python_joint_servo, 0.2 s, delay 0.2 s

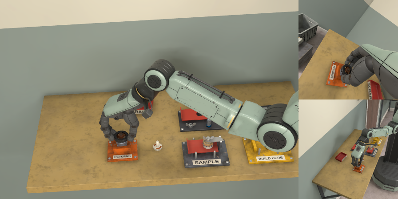R joints 37 25 83 7 -72 -11, 636 -361 65, 0 -1 -100, 90 -43 0, 37, tips 20 28 149, 31 83 150, 8 84 150, -13 52 68. Torso joints 681. Camera 703 738 1094, -11 -77 -63, -98 18 -4
arm.servo_j([0.638, 0.441, 1.445, 0.118, -1.250, -0.200])
arm.gripper.move(0.037)
arm.move_thumb(0.020, 0.028, 0.149)
arm.move_index(0.031, 0.083, 0.150)
arm.move_middle(0.008, 0.084, 0.150)
arm.move_ring(-0.013, 0.052, 0.068)
torso.move(0.681)

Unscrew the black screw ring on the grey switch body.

arm.servo_j([0.736, 0.555, 1.253, 0.476, -1.366, -0.825])
arm.gripper.move(0.022)
arm.move_thumb(0.019, 0.041, 0.146)
arm.move_index(0.030, 0.079, 0.149)
arm.move_middle(0.007, 0.076, 0.148)
arm.move_ring(-0.013, 0.052, 0.067)
